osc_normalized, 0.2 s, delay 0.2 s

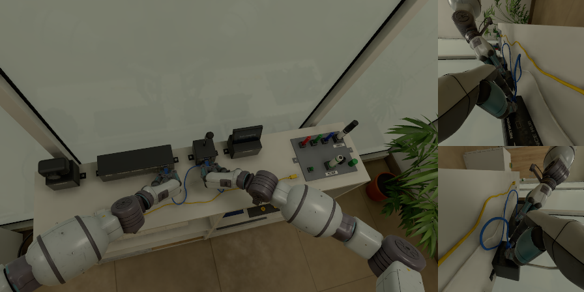R 629 86 51, 75 33 -58, -36 93 6, 0, tips 22 43 152, 24 71 155, 9 55 79. L 585 241 51, 79 14 -59, -20 98 -3, 0, tips 23 -44 153, 25 -72 155, 9 -56 78. Camera 234 163 1054, 43 -10 -90, 3 -99 13

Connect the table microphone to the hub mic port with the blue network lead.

[0.025, 0.002, 0.003, 0.000, 0.000, 0.000, 1.00, -0.007, -0.001, 0.004, 0.003, -0.006, -0.001, 0.000, 0.000, 0.000, 0.026, 0.010, 0.001, 0.000, 0.000, 0.000, 0.99, 0.000, 0.000, 0.000, 0.000, 0.000, 0.000, 0.000, 0.000, 0.000]
